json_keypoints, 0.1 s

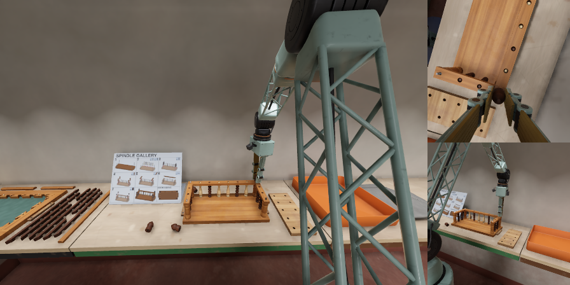R 645 -318 1004, 0 0 -100, 99 -15 0, 27. Base. Head -21 20. Camera 67 177 1482, 88 -34 -34, -36 -93 0
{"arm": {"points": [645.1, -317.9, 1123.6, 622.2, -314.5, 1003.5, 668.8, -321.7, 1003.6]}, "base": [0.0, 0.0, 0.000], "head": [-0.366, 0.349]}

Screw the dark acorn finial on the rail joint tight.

{"arm": {"points": [645.9, -317.9, 1123.6, 636.5, -312.7, 1003.7, 654.9, -323.2, 1003.6]}, "base": [0.0, -0.1, 0.000]}
